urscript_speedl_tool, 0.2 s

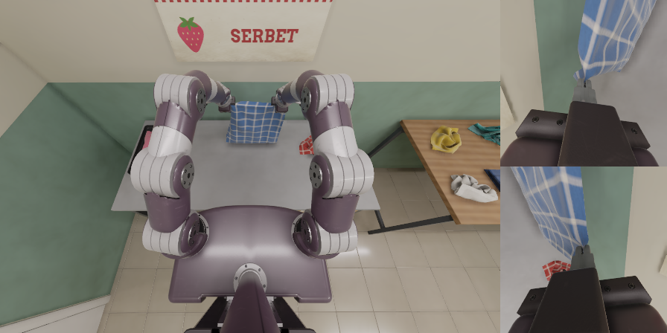R 140 589 654, 0 79 62, 1 -62 79, 3. L -111 588 655, 1 79 62, 0 62 -79, 2. Base. Head 0 62. Camera 1730, 0 88 47, 100 0 0

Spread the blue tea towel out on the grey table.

speedl(in_tool([-0.003, -0.197, 0.045, 0.30, 0.02, -0.01]), a=5) # right
rq_move(253) # right
speedl(in_tool([-0.002, 0.195, 0.043, -0.29, -0.03, 0.02]), a=5) # left
rq_move(255) # left
set_base([0.000, 0.000, 0.00])
set_head([0.00, 0.00])
